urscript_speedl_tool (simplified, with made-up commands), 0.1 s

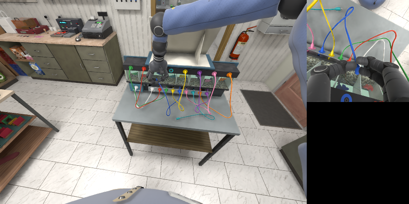R 24 486 645, -3 99 14, -98 0 -20, 0, tips 0 -14 159, 15 4 160, -15 13 161. Base. Camera 707, 0 73 68, 100 0 0

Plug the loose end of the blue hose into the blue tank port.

speedl(in_tool([-0.051, 0.022, -0.069, 0.13, -0.06, 1.02]), a=5)
rq_move(255)
set_thumb([0.000, 0.000, 0.000])
set_index([0.000, 0.000, 0.000])
set_middle([0.000, 0.000, 0.000])
set_base([0.000, 0.000, 0.00])
